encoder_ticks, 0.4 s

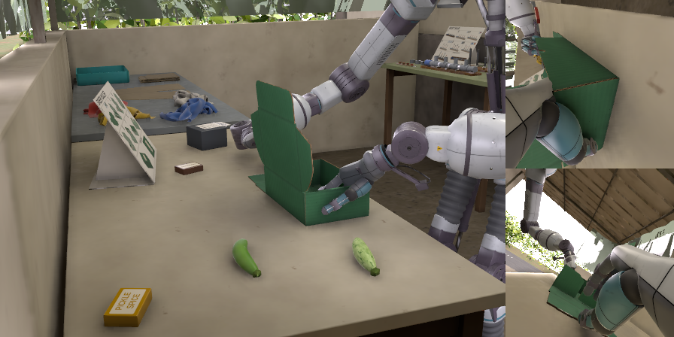R joints 14 43 -9 73 137 -84 -107, 511 -350 818, 17 79 -59, 11 58 81, 27, tips 21 32 154, 30 79 155, 6 79 155. L joints 32 39 -50 107 44 -35 -80, 631 56 813, 82 -8 -57, 22 96 19, 5, tips 16 -38 153, 28 -64 153, 6 -62 151. Torso joints 547. Base. Camera 1411 1057 1285, -48 -83 -28, -86 51 -3
2209,2533,1943,2874,3612,1090,829,27,21,32,154,30,79,155,6,79,155,2415,2496,1484,3268,2548,1653,1133,5,16,-38,153,28,-64,153,6,-62,151,547,0,0,2048

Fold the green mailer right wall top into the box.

2205,2533,1951,2905,3617,1102,848,19,20,36,154,30,79,155,6,79,155,2402,2495,1480,3253,2534,1702,1107,0,24,-64,145,29,-50,147,6,-60,150,546,0,0,2048
